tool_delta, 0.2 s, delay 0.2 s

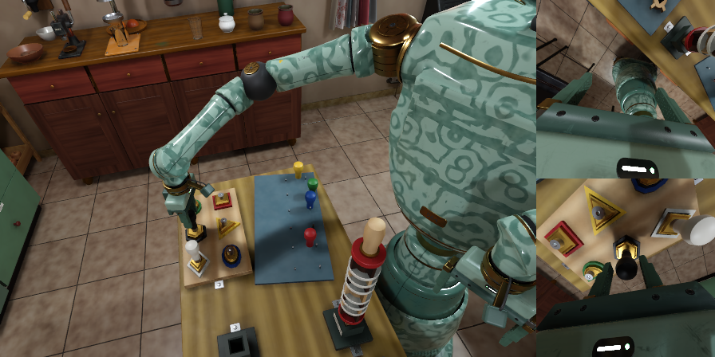R -260 709 575, 1 100 1, -10 1 -99, 46. L 325 590 242, -3 100 -2, -63 0 78, 110. Base. Camera 810, -4 70 71, 100 6 0

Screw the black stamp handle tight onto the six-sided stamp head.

R500501501500500453455 L500500500 B500500500
